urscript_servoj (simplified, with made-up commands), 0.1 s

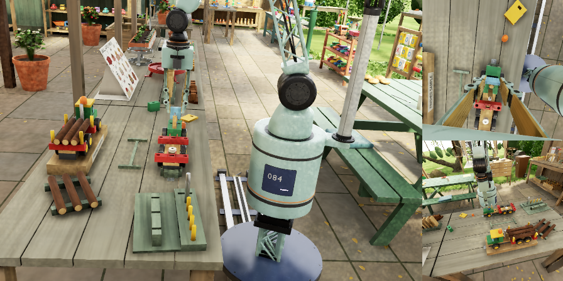R joints 78 15 138 0 27 80, 124 -454 158, 0 0 -100, -37 93 0, 42. Torso joints 34. Base. Camera 1509 122 667, -88 -26 -40, -32 95 7
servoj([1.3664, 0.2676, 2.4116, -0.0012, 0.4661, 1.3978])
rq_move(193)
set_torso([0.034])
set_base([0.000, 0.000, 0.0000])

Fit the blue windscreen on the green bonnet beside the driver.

servoj([1.3677, 0.2808, 2.4202, 0.0029, 0.4424, 1.3939])
rq_move(207)
set_base([0.000, 0.000, -0.0004])
